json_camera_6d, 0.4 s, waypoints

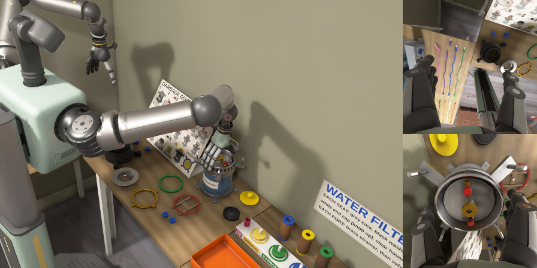R 77 101 1588, -10 79 61, -75 35 -56, 126, tips 0 -79 143, 23 76 145, 0 77 145, -23 76 145. L -440 -261 1706, -7 80 60, 76 43 -48, 126, tips 0 76 145, 23 -74 147, 0 -74 147, -23 -74 147. Base. Camera 1201, 7 -79 -60
{"right": {"position": [0.077, 0.101, 1.588], "rotation": [0.655, 0.511, -0.556, -0.749, 0.347, -0.564], "gripper": 0.126, "thumb": [0.000, -0.079, 0.143], "index": [0.023, 0.076, 0.145], "middle": [0.000, 0.077, 0.145], "ring": [-0.023, 0.076, 0.145]}, "left": {"position": [-0.440, -0.261, 1.706], "rotation": [0.644, -0.420, 0.640, 0.761, 0.432, -0.484], "gripper": 0.126, "thumb": [0.000, 0.076, 0.145], "index": [0.023, -0.074, 0.147], "middle": [0.000, -0.074, 0.147], "ring": [-0.023, -0.074, 0.147]}, "base": [0.000, 0.000, 0.000]}

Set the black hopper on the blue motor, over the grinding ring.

{"right": {"position": [0.078, 0.090, 1.581], "rotation": [0.656, 0.512, -0.556, -0.749, 0.347, -0.564], "gripper": 0.126, "thumb": [0.000, -0.072, 0.145], "index": [0.023, 0.071, 0.146], "middle": [0.000, 0.071, 0.146], "ring": [-0.023, 0.071, 0.146]}, "left": {"position": [-0.440, -0.261, 1.706], "rotation": [0.644, -0.420, 0.640, 0.762, 0.431, -0.484], "gripper": 0.126, "thumb": [0.000, 0.076, 0.145], "index": [0.023, -0.074, 0.147], "middle": [0.000, -0.074, 0.147], "ring": [-0.023, -0.074, 0.147]}, "base": [0.000, 0.000, 0.000]}
